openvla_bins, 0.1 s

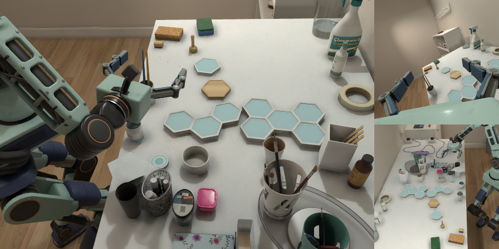R -77 -144 803, 34 -60 73, 93 32 -18, 138. Camera 800, -6 -68 -73

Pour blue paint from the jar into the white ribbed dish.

128 128 128 128 128 128 249
